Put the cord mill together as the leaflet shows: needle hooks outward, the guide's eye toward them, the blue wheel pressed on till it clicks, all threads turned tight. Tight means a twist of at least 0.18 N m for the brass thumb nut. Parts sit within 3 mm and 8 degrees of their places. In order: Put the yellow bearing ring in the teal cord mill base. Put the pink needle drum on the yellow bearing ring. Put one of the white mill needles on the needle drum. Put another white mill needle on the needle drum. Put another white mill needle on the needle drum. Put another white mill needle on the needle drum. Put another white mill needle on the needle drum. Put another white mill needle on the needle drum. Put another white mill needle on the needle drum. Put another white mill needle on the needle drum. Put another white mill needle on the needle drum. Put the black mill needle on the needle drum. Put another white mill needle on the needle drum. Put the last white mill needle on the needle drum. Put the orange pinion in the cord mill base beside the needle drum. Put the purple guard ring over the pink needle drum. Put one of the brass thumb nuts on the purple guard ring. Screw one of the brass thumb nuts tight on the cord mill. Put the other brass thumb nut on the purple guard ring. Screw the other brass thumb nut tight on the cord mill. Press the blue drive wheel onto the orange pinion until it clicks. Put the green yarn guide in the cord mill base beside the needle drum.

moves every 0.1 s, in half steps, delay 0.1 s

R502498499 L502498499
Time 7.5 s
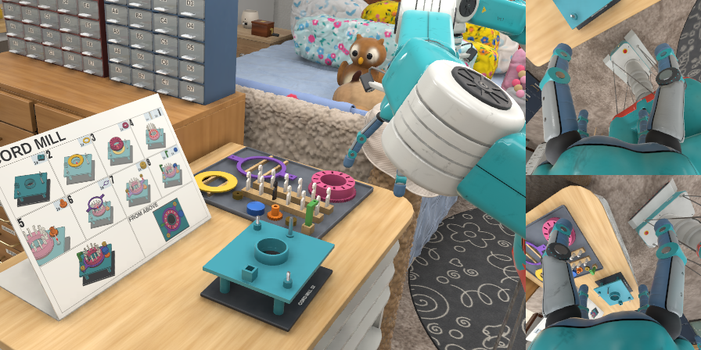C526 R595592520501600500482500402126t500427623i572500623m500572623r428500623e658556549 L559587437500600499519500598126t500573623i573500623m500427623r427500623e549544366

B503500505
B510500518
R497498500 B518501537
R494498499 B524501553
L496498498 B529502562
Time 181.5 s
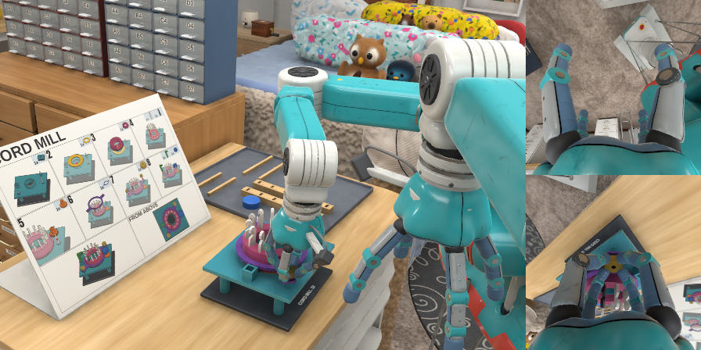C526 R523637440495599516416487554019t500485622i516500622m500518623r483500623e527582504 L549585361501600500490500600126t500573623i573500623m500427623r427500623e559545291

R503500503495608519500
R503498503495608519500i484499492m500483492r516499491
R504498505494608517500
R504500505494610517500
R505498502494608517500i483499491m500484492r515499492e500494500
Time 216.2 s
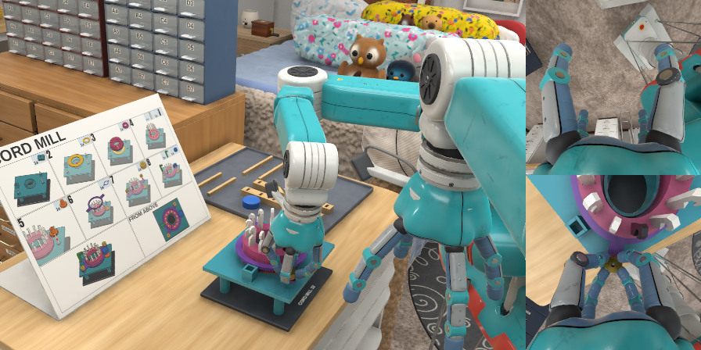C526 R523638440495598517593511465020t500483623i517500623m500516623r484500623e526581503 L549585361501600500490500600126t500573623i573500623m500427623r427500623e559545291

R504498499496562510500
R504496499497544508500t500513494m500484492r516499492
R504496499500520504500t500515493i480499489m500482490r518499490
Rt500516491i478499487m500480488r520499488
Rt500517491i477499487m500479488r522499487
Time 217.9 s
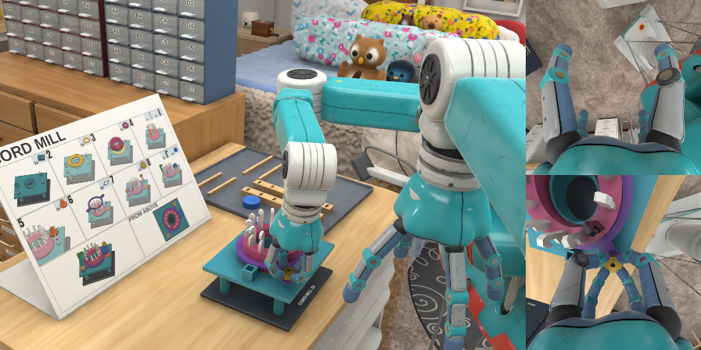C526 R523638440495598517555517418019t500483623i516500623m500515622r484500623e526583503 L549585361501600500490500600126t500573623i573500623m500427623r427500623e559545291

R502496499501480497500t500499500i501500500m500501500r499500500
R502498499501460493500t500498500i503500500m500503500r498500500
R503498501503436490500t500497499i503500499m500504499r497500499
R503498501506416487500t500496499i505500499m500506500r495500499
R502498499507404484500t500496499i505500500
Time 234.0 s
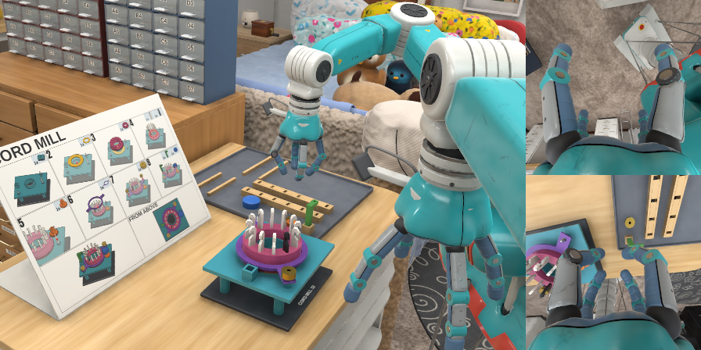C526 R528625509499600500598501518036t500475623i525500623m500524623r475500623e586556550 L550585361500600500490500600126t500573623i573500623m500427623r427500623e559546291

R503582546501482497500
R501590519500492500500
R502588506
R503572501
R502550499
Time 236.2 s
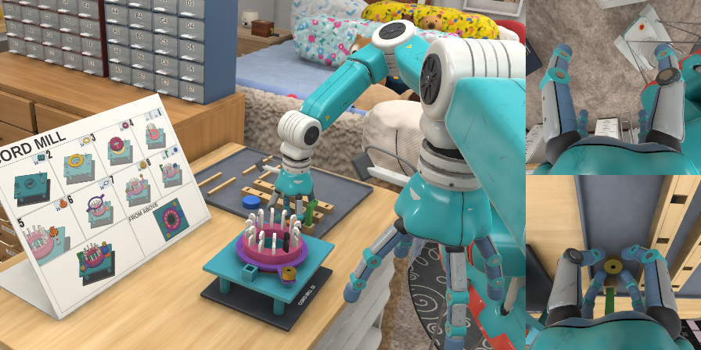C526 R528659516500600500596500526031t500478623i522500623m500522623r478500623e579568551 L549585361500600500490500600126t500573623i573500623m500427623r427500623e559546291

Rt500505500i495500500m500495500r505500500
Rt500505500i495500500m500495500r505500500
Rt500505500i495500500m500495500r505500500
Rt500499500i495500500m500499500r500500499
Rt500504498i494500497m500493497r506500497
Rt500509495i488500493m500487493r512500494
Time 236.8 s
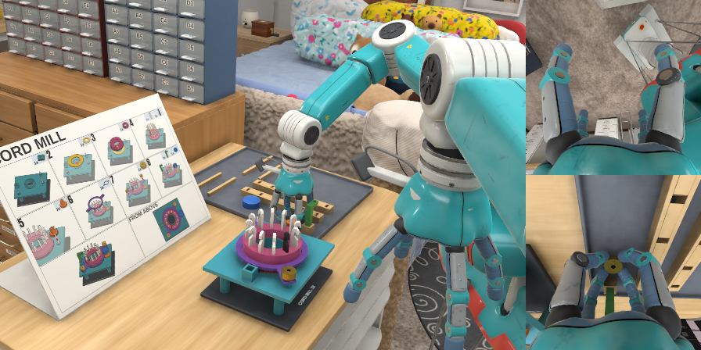C526 R528659516500600500596500526024t500481624i518500624m500519624r481500623e579568551 L549585361500600500490500600126t500573623i573500623m500427623r427500623e559546291

Rt500511495i486500492m500485492r515500493
Rt500508496i490500495m500488494r512500495
Rm500489495
R502494499500498500500
R499480498500496500500t500508496i490500495r512500495
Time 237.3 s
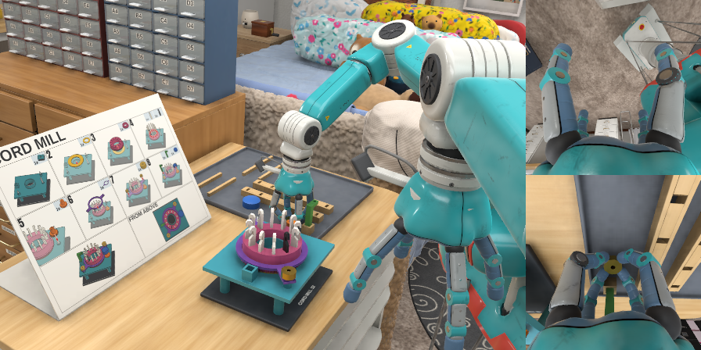C526 R528659516500600500596500527021t500483623i516500622m500517623r482500623e579568551 L549585361501600500490500600126t500573623i573500623m500427623r427500623e559546291

R498462494500490500500
R491444484500464500500t500509496i489500495m500488494r513500494
R485436474500434500500
R479444465502414499500i488500494m499487494
R477458460502404499500t500510496i487500494m499486494r514500494
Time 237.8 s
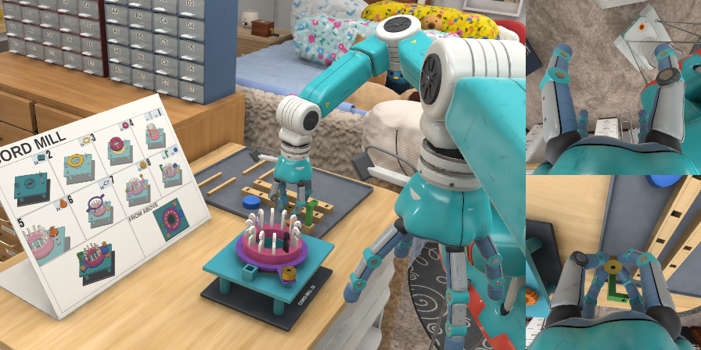C526 R525647511500600500581500559020t500483623i516500622m500517623r482500623e579565550 L549585361500600500490500600126t500573623i573500623m500427623r427500623e559546291

R475468460500400500500t500511495i486500493m499484492r516500492
R475470460500398500500i485500493m499484492
R475470460500398500500m499484492
R476470458502398499500m499484492
R477470460502398499500e459512484
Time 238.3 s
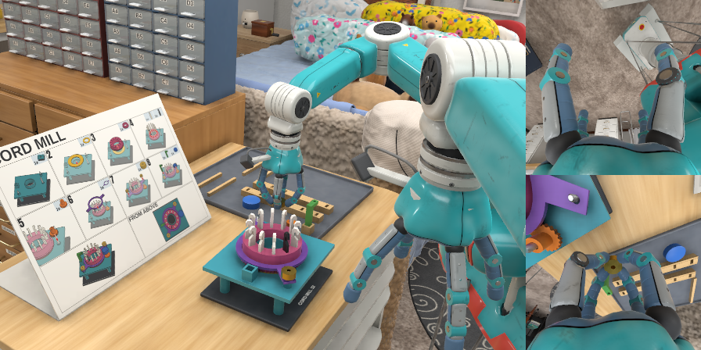C526 R518638500499600500499500600020t500483623i516500623m500517623r483500623e570569548 L549585361500600500490500600126t500573623i573500623m500427623r427500623e559546291

R475470460500398500500e461508483
R475472460500398500500e460510482
R477472460500398500500e459508478
R476476462500402500500
R479484465500412500500
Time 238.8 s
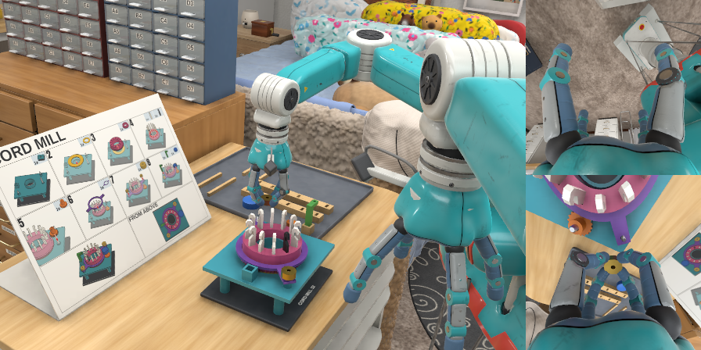C526 R512631489499600500418500557020t500483623i516500623m500517623r483500623e559572543 L549585361501600500490501600126t500573623i573500623m500427623r427500623e559546291

R486500476500440500500
R495516487500470500500
R500514496500488500500
R500504500
hold
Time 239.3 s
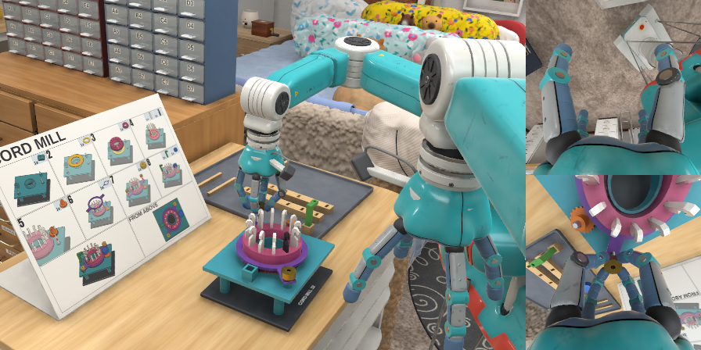C526 R509633485500600499402500521020t500483623i516500623m500517623r483500623e555574541 L549585361501600500490500600126t500573623i573500623m500427623r427500623e559545291

R503498501
hold
hold
hold
R502502499503504501500
R502506499503508501500
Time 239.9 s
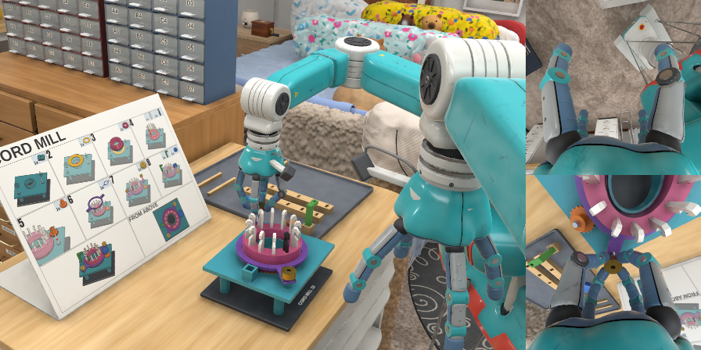C526 R509633485500600499402500522020t500483623i516500623m500517623r483500623e555574541 L549585361501600500490500600126t500573623i573500623m500427623r427500623e559545291

R502508499502506499500i486499492m499484492r516499492
R502508499502504499500i486499492m499484492r516499492
R502508499t500511494i486499492m499484492r516499492
R502510499i486499493m499484492r516499492
R503510501i486499493m499484492r516499492
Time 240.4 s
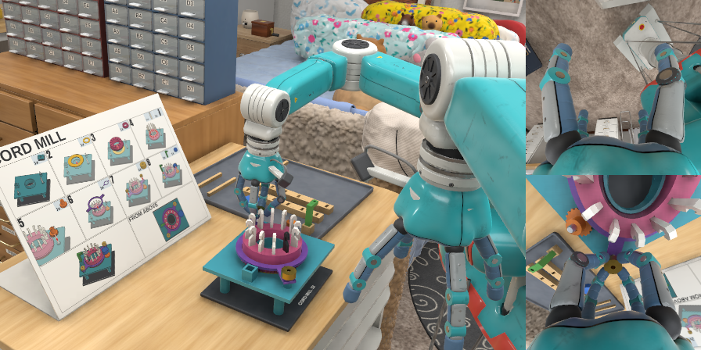C526 R509636485500600501403499526020t500484623i516500622m500517623r483500623e555576540 L549585361501600500490500600126t500573623i573500623m500427623r427500623e559545291

R501510502i486499493m499484492r516499492
R501506502i486499493m499484492r515499493
Ri485499493m499484492r515499493
Ri485499493m499484492r515499493
Ri485499493m499484492r515499493
R501502502499506498500i485499493m499484492r515499493
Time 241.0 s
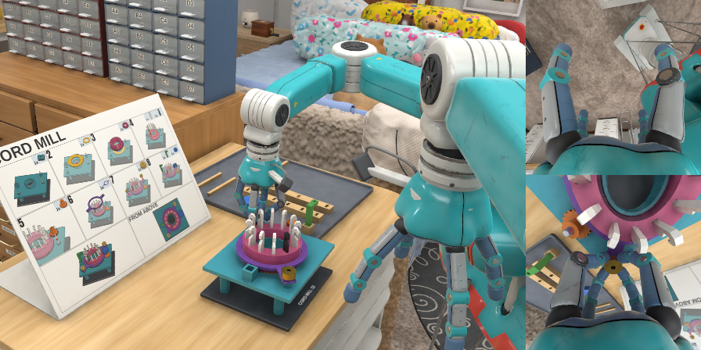C526 R509638484500600501403499526020t500484622i516500622m500517623r483500622e554577540 L549585361500600500490500600126t500573623i573500623m500427623r427500623e559545291

R501500504493528499500i485499493m499484492r515499493
R501500504488556496500i486499493m499484492r515499493
R501500504485584491500i485499493m499484492r515499493
R501500504487604488500i485499493m499485492r515499493
R501500504489612483500i485499493m499485493r515499493
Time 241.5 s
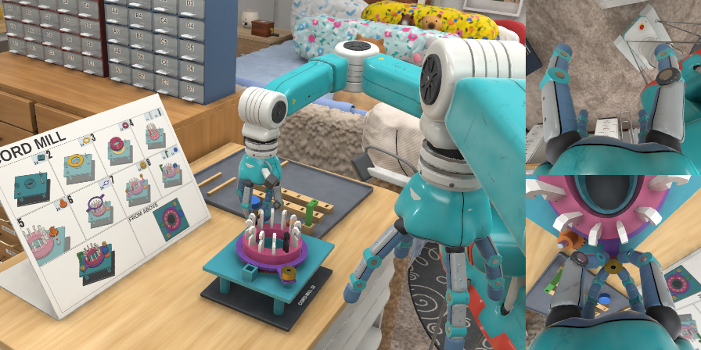C526 R509638485503600492427508568020t500483622i517500623m500516623r483500622e557577542 L549585361501600500490500600126t500573623i573500623m500427623r427500623e559545291

R503500503490614480500i485499493m499485493r515499493
R503500503495614483500i485499492m499486493r514499492e509492505
R503498501501614482500i485499492m499486493r514499492
R503498501503612481500i485499493m499486494r515499493
R503500501503612481500i486498493m499486494r515498493
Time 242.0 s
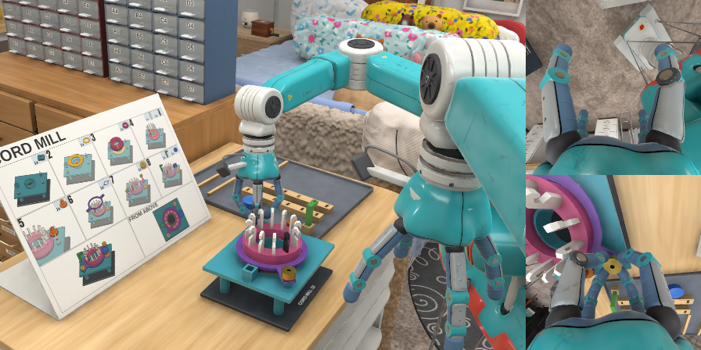C526 R509638485506599484525514596020t500483623i516500622m500516622r483500622e558576543 L549585361500600500490500600126t500573623i573500623m500427623r427500623e559545291

R504498500503612481500i486498494m499486494r515498493
R504498500503612481500i487498494m499486494r516498492
R503500501503610481500i487498494m499486493r516498491e500490500 Le500502500
R503500501503612481500i487498494m498486493r516498491
R502498499505612481500i487498494m498486493r516498491
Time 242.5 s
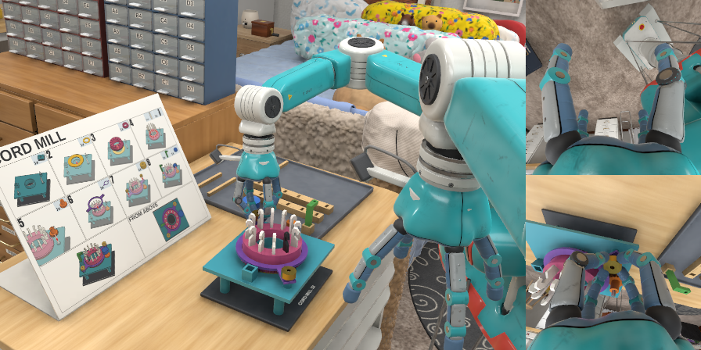C526 R509638485505598483596499527020t500483623i515500622m500516623r482500623e559574543 L549585361501600500490500600126t500573623i573500623m500427623r427500623e559546291

R502498499505610481500i487498494m498486493r517498491
R503500501503610481500i487498495m498485493r517498491
R503498501503612481500i487498494m498485492r517498491
R503500501503612481500i487498494m498484492r517498491
R502500499503612481500i487498494m498484492r517498491
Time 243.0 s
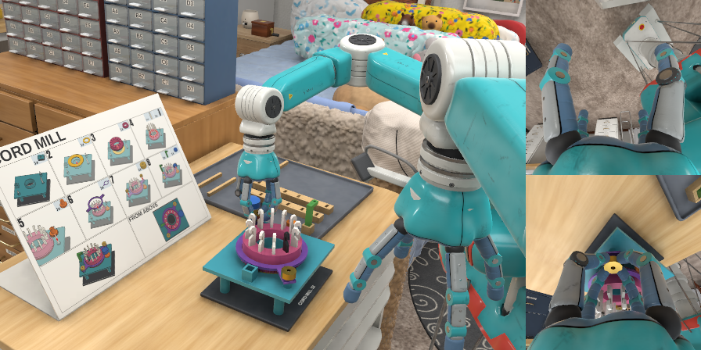C526 R509638485505598483570484430019t500484622i516500622m500517623r483500623e559573543 L549585361500600500490500600126t500573623i573500623m500427623r427500623e559546291

R502498499503612481500i487498494m498484491r517498491e499490498
R503500501503610481500i487498493m498484491r516498491
R503500501504600483500i487498493m498484491r516498491
R503498501503584486500t500510496i486498493m498484491r515498492
R503498501501550491500i486498493m498483491r515498493
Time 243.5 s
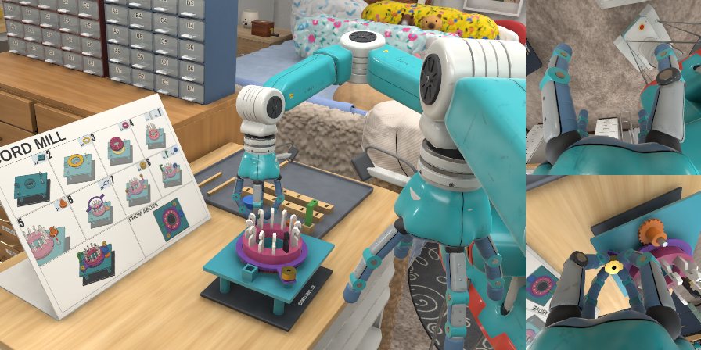C526 R509638485504599484478485404019t500484622i516500623m500517623r483500622e559572543 L549585361500600500490500600126t500573623i573500623m500427623r427500623e559545291

Ri486498493m498483491r515498493
Ri486498493m498483491r515498493
Ri486498493m498483491r515498493
Rt500507497i489499495m499487494r511499495
R503500501500496500500t500502499i496500498m500495498r504500498
R503500501498488501500t500499500i501500500m500501500r499500500
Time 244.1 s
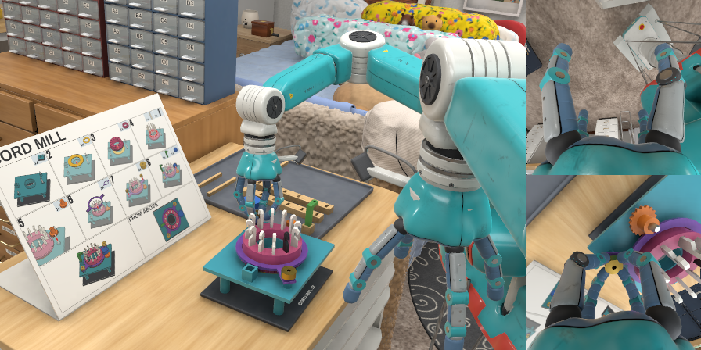C526 R509638485504599484465486408020t500484622i516500623m500518624r483500622e559572543 L549585361501600500490500600126t500573623i573500623m500427623r427500623e559545291

R500498500498466505500t500498500i502500500m500502500r498500500
R500498500497442510500t500497500i503500500m500503500r497500500
R502498499497418514500t500496500i504500500m500503500r496500500
R502496499496398517500r497500500
R500494500494390517500r499500500
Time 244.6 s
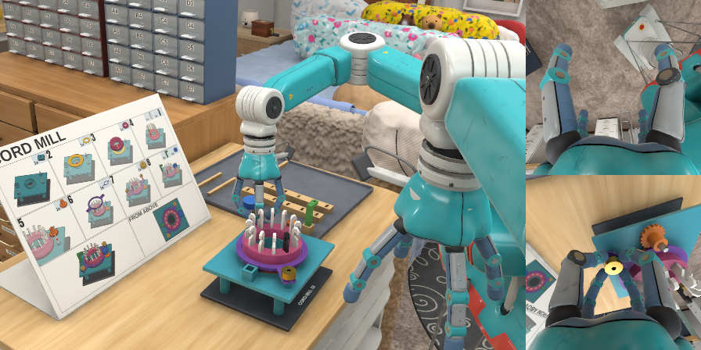C526 R509638485505598483525483405028t500480622i520500623m500521624r479500622e559573543 L549585361501600500490500600126t500573623i573500623m500427623r427500623e559545291

R500496500495390519500i502500500m500502499
R502498499495390519500t500499500r499500500e499498498
R502496499495390519500t500498501r499500501
R500496500497390519500i501500500m500501500r498500501
R503498501497390519500
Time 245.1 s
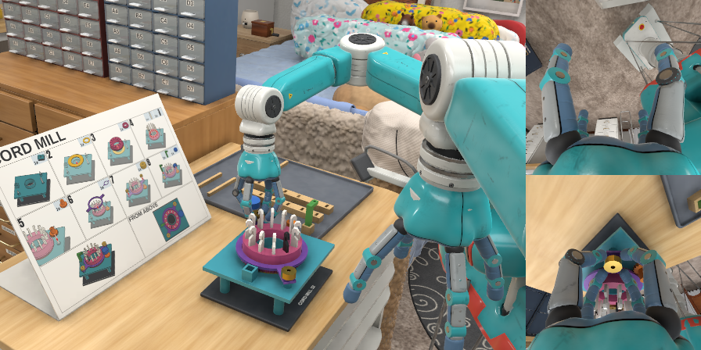C526 R509638485505598483596490475032t500478623i522500623m500523623r478500623e559573543 L549585361501600500490500600126t500573623i573500623m500427623r427500623e559546291

R503498501495388519500t500499500
R502496499495390519500
R500496500497390519500
R500498500496390517500
R502498499496390517500
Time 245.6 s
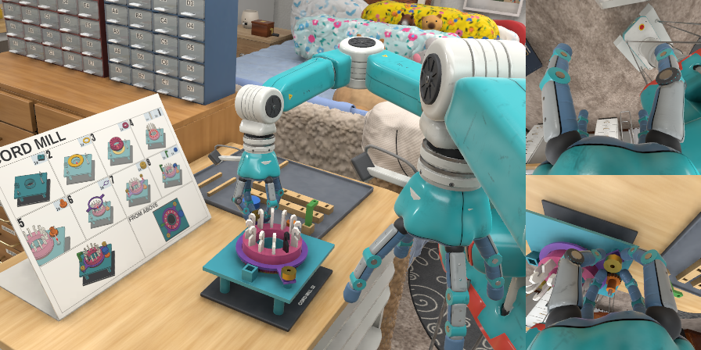C526 R509638485506598484571507570033t500477623i523500623m500523623r477500623e559575543 L549585361500600500490500600126t500573623i573500623m500427623r427500623e559546291

R502498499495388519500e498496501
R503498501495388519500
R501496502495390519500
R503498501494390517500
R502498499496390517500
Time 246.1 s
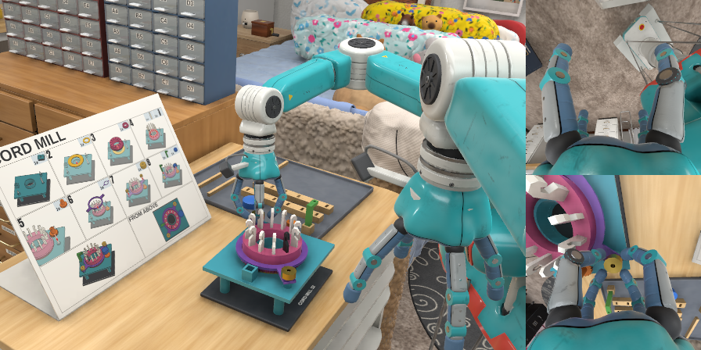C526 R509638485506598484473517595033t500477623i523500623m500523623r477500623e559576543 L549585361501600500490500600126t500573623i573500623m500427623r427500623e559546291

R502498499497390519500
R500496500495390519500
R500496500494390517500
R502498499496390517500
R502498499495388519500
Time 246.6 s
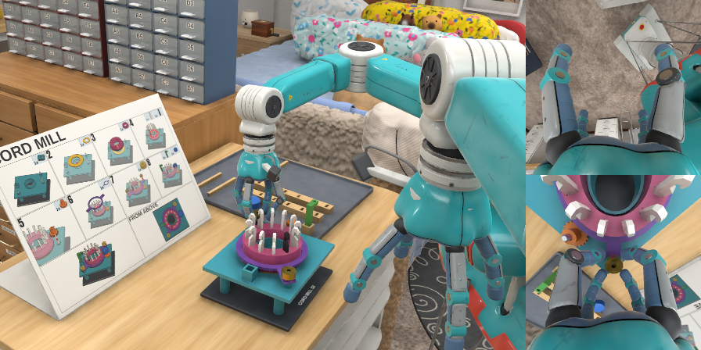C526 R509638485505599484403509524033t500477623i523500623m500523623r477500623e559578543 L549585361501600500490500600126t500573623i573500623m500427623r427500623e559546291

R502498499495390519500e500498500
R501498502496402517500
R501496502497418514500
R501496502499450507500
hold
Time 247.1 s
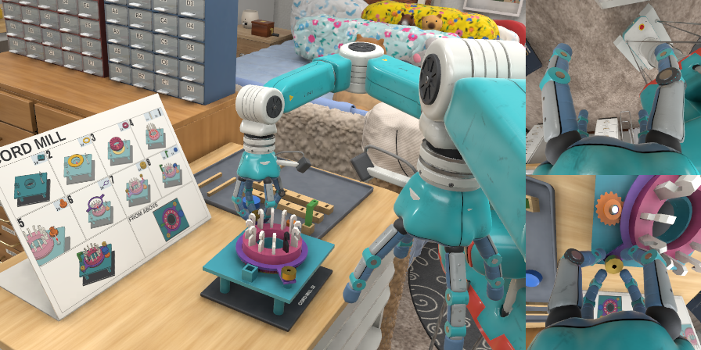C526 R509638485505599484415496447033t500477623i523500623m500523623r477500623e559578543 L549585361501600500490500600126t500573623i573500623m500427623r427500623e559546291

hold
hold
R502498499500504500500t500504500i496500500m500496500r504500500
R502498499500508500500t500505500i495500500m500495500
R502498499500510500500r505500500
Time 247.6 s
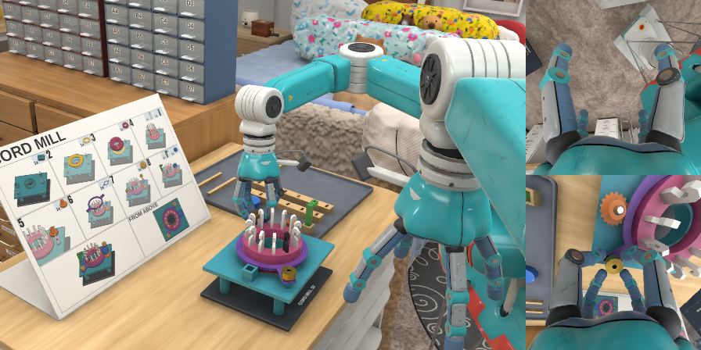C526 R509638485505599484414496448028t500479623i521500623m500521623r479500623e559578543 L549585361501600500490500600126t500573623i573500623m500427623r427500623e559546291

R502498499501514497500t500505500i495500500m500495500r505500500
R500496500502532495500t500505500i495500500m500495500r505500500
R500496500503556490500t500505500i495500500m500499500r505500500
R501498502504582488500t500502499i496500498m500496498r504500498
R501498502504600483500t500506496i490500495m500490495r510500495
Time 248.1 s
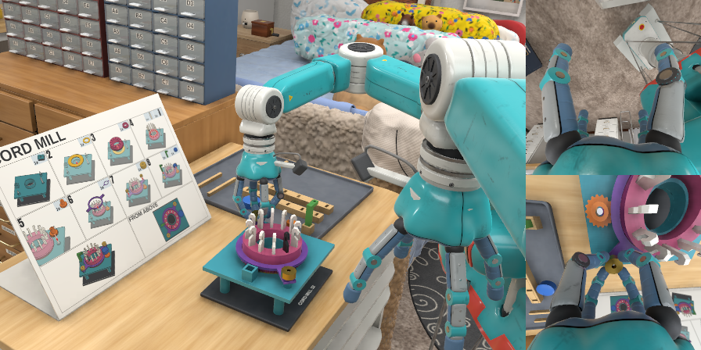C526 R509638485505599484401503488022t500483624i518500624m500518624r483500624e559578543 L549585361500600500490500600126t500573623i573500623m500427623r427500623e559546291

R500498500504608483500t500510494i484500491m500484492r515500492
R500498500504610483500t500512494i482500491m500483492r516500492
R501496502504610483500i483500491m500485493e497490497
R501496502503610481500r515500492
R501496502503610481500i484500492
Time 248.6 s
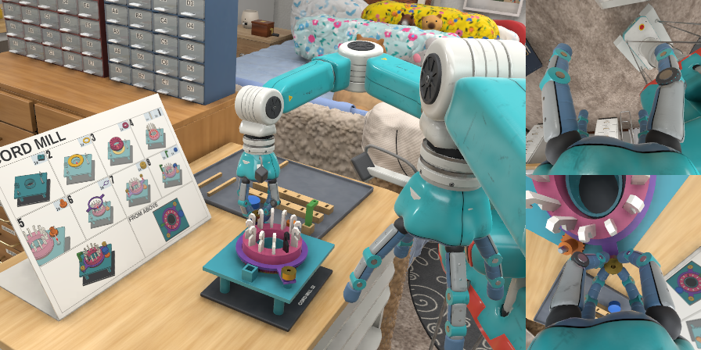C526 R509638485505599484439516578019t500483623i516500623m500516622r484500623e559576543 L549585361500600500490500600126t500573623i573500623m500427623r427500623e559546291

R501496502505610481500
R501496502505610481500
R503496501503610481500
R503496501504610483500
R503498501505610481500e498490501
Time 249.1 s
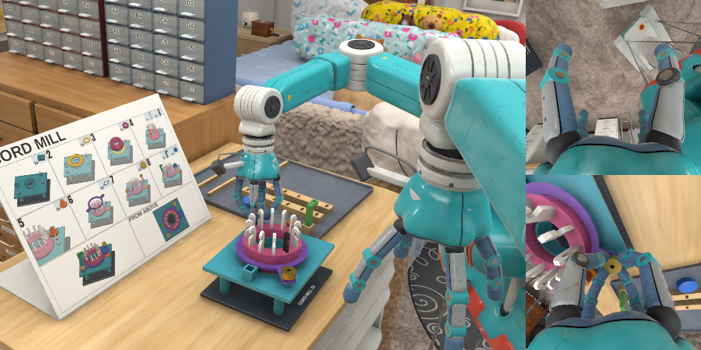C526 R509638485505598484538513591019t500483623i516500622m500516622r483500623e559576543 L549585361501600500490500600126t500573623i573500623m500427623r427500623e559546291

R501498502505610481500t500512493i486499493m500487493r516499491
R501496502503610481500
R503498501503610481500t500511494i488499495m500488494r515499492
R502498499503610481500t500511494i487499494m500486493r517499490
R502496499503610481500i487499494r517499490
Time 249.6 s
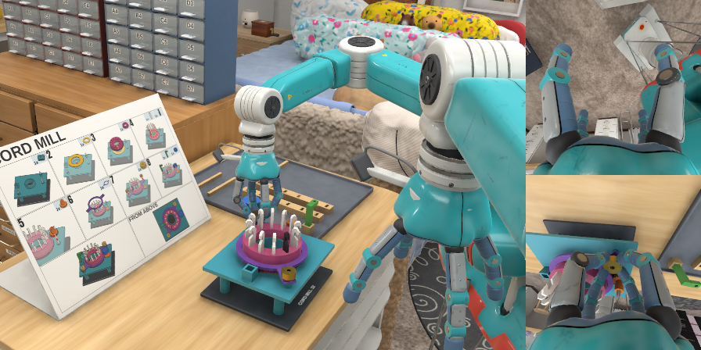C526 R509638485506598483599497513019t500484622i515500621m500516623r483500623e559574543 L549585361501600500490500600126t500573623i573500623m500427623r427500623e559546291

R502496499503610481500i487499495r517499491
R502498499503610481500i487499495r517499491
R502498499503610481500i487499495r517499491e499492498
R500498500505610481500i487499494m500484492r517499490
R500498500503610481500i487499494r517499491
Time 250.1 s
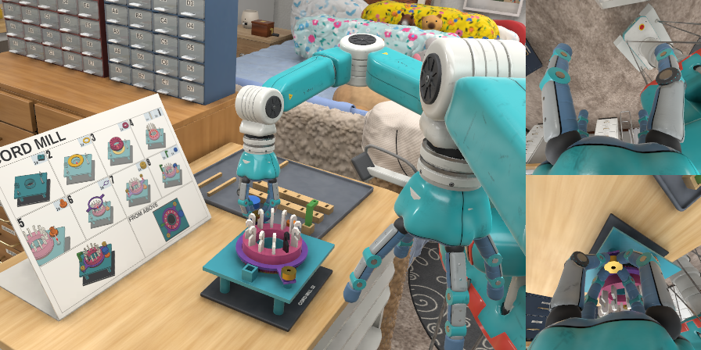C526 R509638485505598483560484422019t500485622i516500622m500517623r483500623e559573543 L549585361500600500490500600126t500573623i573500623m500427623r427500623e559545291

R500498500503610481500i486499493r517499491
R500498500503608481500i486499493r516499491
R500498500504598483500
R500498500504582488500
R500498500501550493500i485499492r515499492
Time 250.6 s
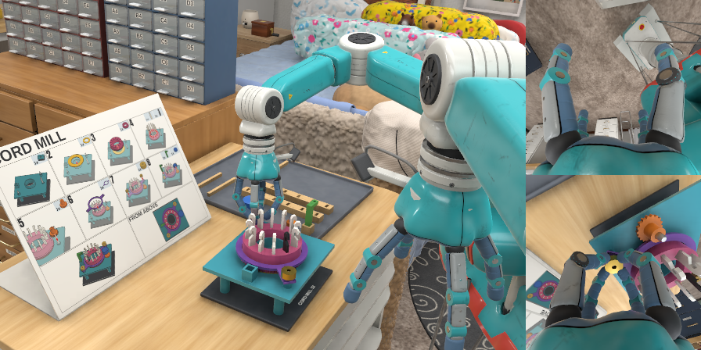C526 R509638485505599484471486405019t500485622i516500623m500517623r484500622e558573543 L549585361501600500490500600126t500573623i573500623m500427623r427500623e559545291

hold
hold
hold
R501498502498496501500t500505498i492499497m500492496r508499497
R501498502499488503500t500501500i499500500m500499500r501500500
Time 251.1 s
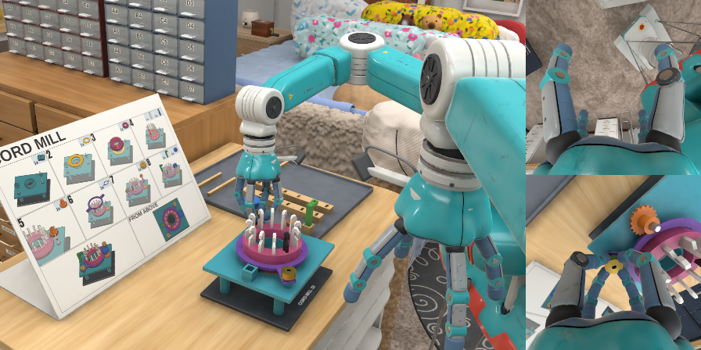C526 R509638485505599483465486407019t500484622i517500623m500517623r484500622e559572543 L549585361500600500490500600126t500573623i573500623m500427623r427500623e559545291

R500498500498468505500t500498500i501500500m500501500r499500500
R500498500497442510500t500497500i503500500m500503500r497500500e499496498
R502498499496416512500t500496499i503500499m500503499r496500499
R502496499496400517500t500497500i503500500m500503500r496500500
R503496501494392517500t500498500i502500500
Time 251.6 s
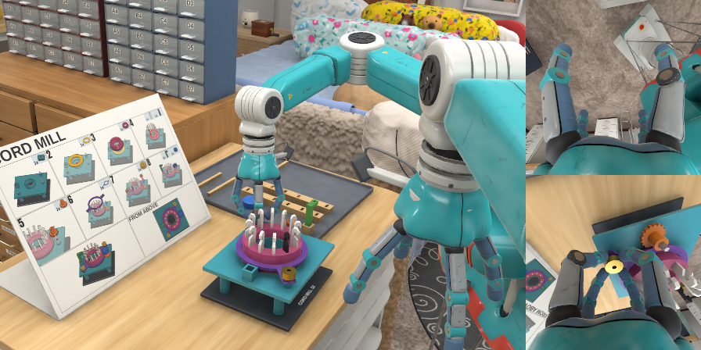C526 R509638485505598483525482405027t500480622i520500623m500521623r480500622e559572543 L549585361501600500490500600126t500573623i573500623m500427623r427500623e559546291

R503498501495390519500i502500500m500503500
R502498499497390519500t500498501i502500500r498500501
R502498499497390519500
R502498499494390517500t500498501
R500498500495388519500r499500500e500498500
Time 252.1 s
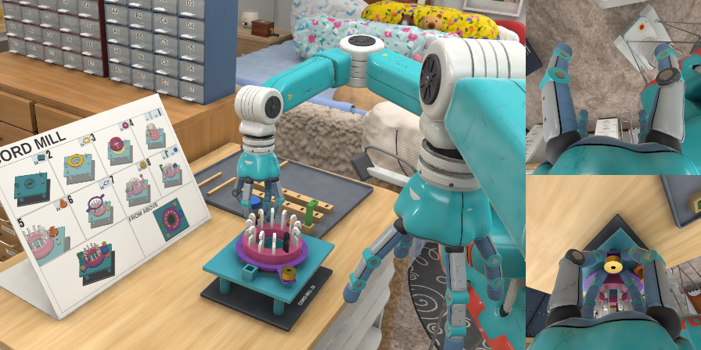C526 R509638485506598483596490475032t500478623i523500623m500523623r478500623e559574543 L549585361501600500490500600126t500573623i573500623m500427623r427500623e559546291

R500498500495388519500r499500500
R502496499497390519500
R503498501497390519500
R503498501495390519500
R502498499494390517500
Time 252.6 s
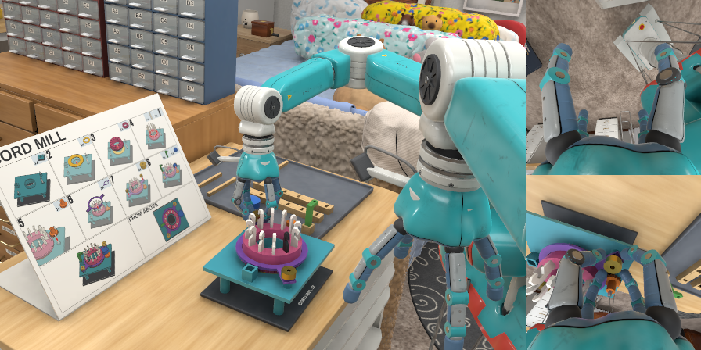C526 R509638485506598483571508570033t500477623i523500623m500523623r477500623e559575543 L549585361501600500490500600126t500573623i573500623m500427623r427500623e559545291

R502496499497388519500
R500496500497388519500
R503498501494390517500
R503498501494390517500e500500500
R500496500495390519500
